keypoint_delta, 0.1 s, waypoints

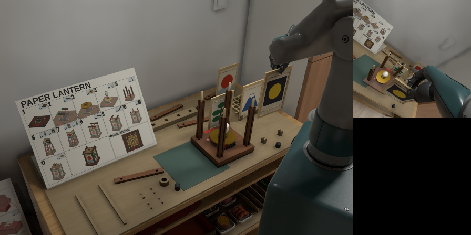R 318 509 978, -1 100 1, -55 -2 83, 0, tips 15 40 125, 24 55 126, 6 55 126, -10 41 57, -22 42 52. Base. Camera 881, 0 58 82, 100 0 0

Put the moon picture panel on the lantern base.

R417442504499499495499499496t501516494i498493497m499492496r500502499l500500500 B500500500
